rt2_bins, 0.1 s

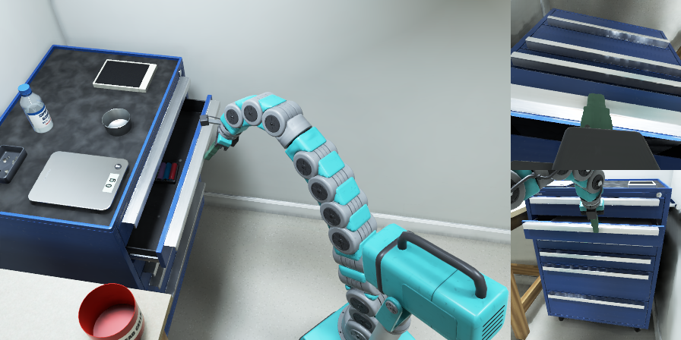R 685 156 829, 34 35 -87, -76 65 -4, 0. Camera -169 590 1926, 51 -37 -78, -59 -81 0

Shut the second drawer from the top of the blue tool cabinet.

0 133 133 128 128 128 128 254
